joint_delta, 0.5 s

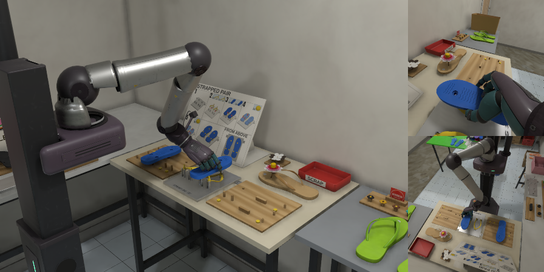R joints 24 83 38 104 53 -77 17, 532 -42 75, 48 0 -87, 0 -100 1, 39, tips 15 10 124, 15 85 125, 7 43 71, -9 41 63, -21 39 57. Torso joints 877. Base. Camera -463 -1082 800, 63 68 -38, 73 -69 -3

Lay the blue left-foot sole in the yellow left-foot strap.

R500504496493495508494497t500502500i500498500m500500500r500500500l501500500 B500500500
